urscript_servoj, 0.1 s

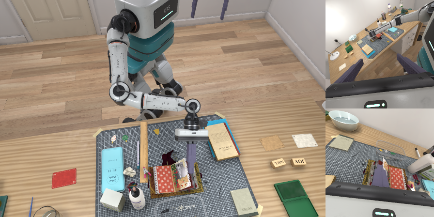R joints 54 48 -60 82 13 -85 -107, 621 -511 815, 44 -68 -59, -73 -65 21, 0. L joints 78 46 -31 131 -75 83 5, 340 50 1122, 26 -74 -62, -97 -20 -16, 128. Torso joints 277. Camera 722 -847 1672, -35 49 -80, 82 58 0
servoj([0.9433, 0.8391, -1.0403, 1.4343, 0.2228, -1.4885, -1.8687]) # right
rq_move(255) # right
servoj([1.3699, 0.8022, -0.5347, 2.2942, -1.3136, 1.4498, 0.0947]) # left
rq_move(0) # left
set_torso([0.277])

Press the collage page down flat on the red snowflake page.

servoj([0.9313, 0.8810, -1.0307, 1.4786, 0.2379, -1.4921, -1.8699]) # right
